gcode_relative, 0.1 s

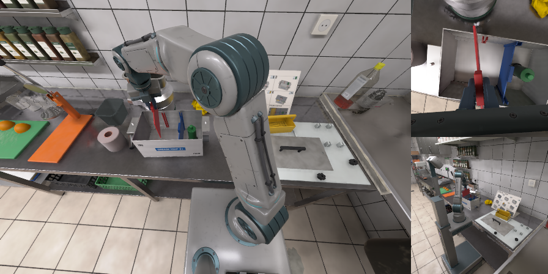R 447 409 289, 15 5 -99, 31 -95 0, 11. Base. Head 3 54. Camera -4 154 706, 58 3 -81, 5 -100 0

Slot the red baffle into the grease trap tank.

G91 G1 X0.1 Y-0.3 Z-4.4 A-0.3 B0.0 C-0.5 S0.0
